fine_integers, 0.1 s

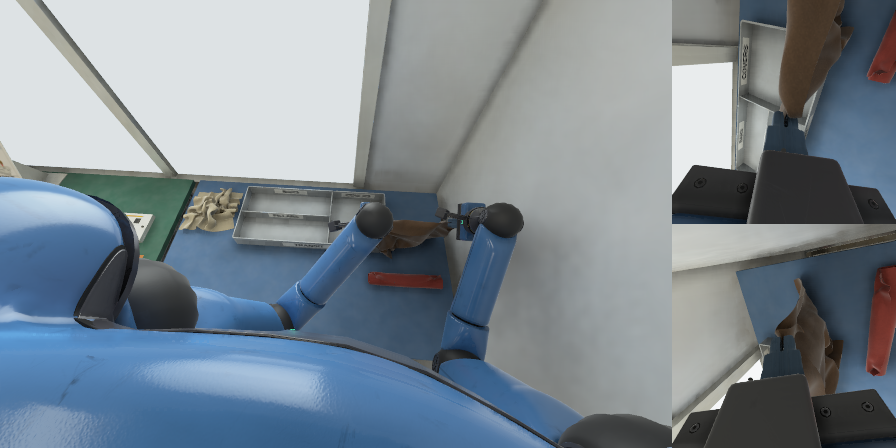R 563 -199 258, 49 11 -87, -84 -20 -50, 2. L 486 48 259, 48 11 -87, -85 -19 -50, 3. Base. Camera 95 20 896, 49 15 -86, 29 -96 0
56266,-19937,25815,-21124,16785,-4547,194,48614,4809,25932,-21125,16829,-4506,257,0,0,0

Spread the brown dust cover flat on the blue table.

56004,-20022,28560,-20468,16311,-5152,49,48918,4879,28650,-20503,16370,-5097,139,-12,-2,-4
